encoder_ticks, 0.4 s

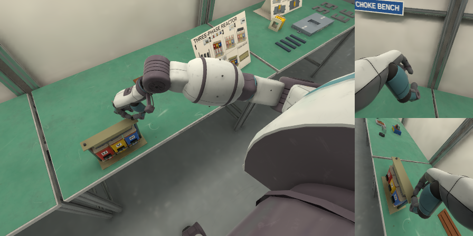R joints 42 50 -44 126 48 -67 13, 538 -118 932, 0 0 -100, 72 70 0, 0, tips 24 44 135, 27 71 136, 9 56 86. L joints 100 83 -98 103 36 -14 99, 758 480 1144, 52 -52 -67, -84 -43 -32, 18, tips 24 -31 134, 25 -86 135, 8 -54 93. Torso joints 536. Base. Camera 128 -41 1500, 45 -32 -83, -58 -82 0
2531,2615,1544,3486,2597,1282,2201,0,24,44,135,27,71,136,9,56,86,3180,2990,937,3224,2456,1891,3177,18,24,-31,134,25,-86,135,8,-54,93,536,0,0,2048

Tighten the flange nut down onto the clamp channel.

2531,2615,1543,3486,2596,1282,2201,6,21,40,134,29,76,136,9,56,87,3180,2990,937,3223,2456,1891,3177,18,24,-31,134,25,-86,135,8,-54,93,536,0,0,2048
